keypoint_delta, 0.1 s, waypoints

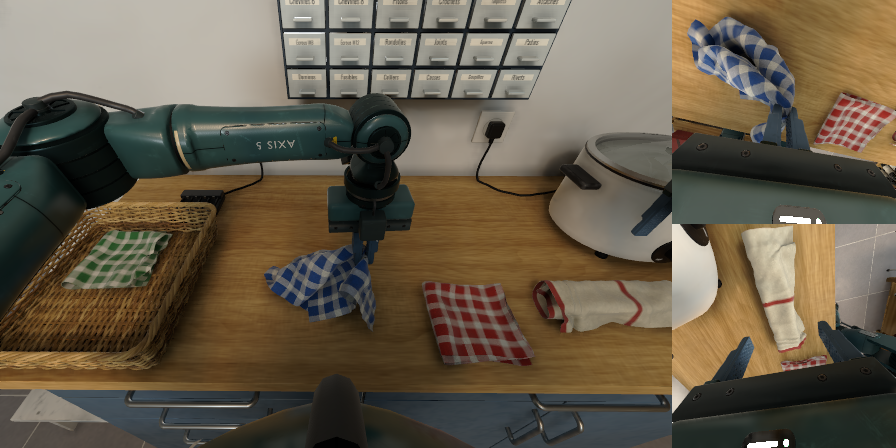R 479 302 274, -1 100 1, -1 1 -100, 91. L 44 341 304, -1 100 0, 100 1 5, 8. Base. Head 0 42. Camera 1358, 0 67 74, 100 0 0

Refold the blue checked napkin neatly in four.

R500500499499500501501500501 L495501499503499507512501500 B500500500 E500501
